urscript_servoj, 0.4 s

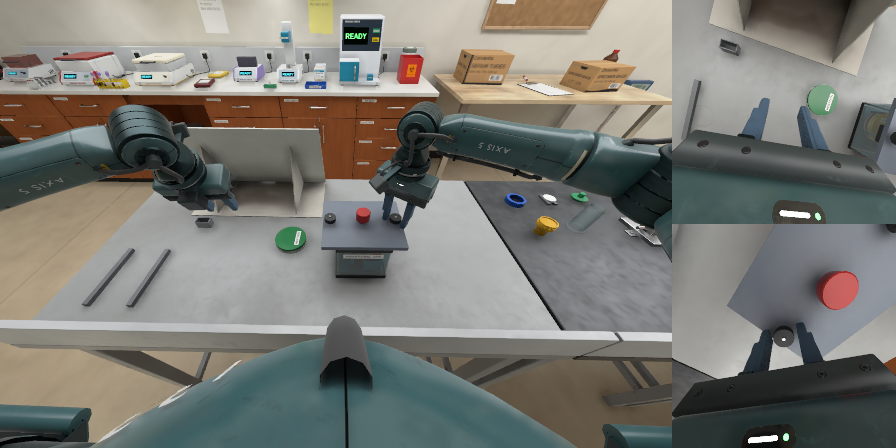R joints 91 32 -91 94 -89 90 -83, 484 -122 138, 0 1 -100, 58 82 0, 35. L joints 88 63 -83 122 -110 84 64, 470 261 179, 43 3 -90, 8 -100 0, 40. Torso joints 464. Base. Camera 110 3 494, 70 2 -71, 3 -100 0
servoj([1.5944, 0.5620, -1.5842, 1.6321, -1.5449, 1.5640, -1.4571]) # right
rq_move(175) # right
servoj([1.5438, 1.1055, -1.4453, 2.1238, -1.9281, 1.4574, 1.1088]) # left
rq_move(161) # left
set_torso([0.464])
set_base([0.000, 0.000, 0.0000])

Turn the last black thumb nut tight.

servoj([1.5788, 0.5618, -1.5642, 1.6274, -1.5504, 1.5757, -2.3421]) # right
set_base([0.000, 0.000, -0.0002])
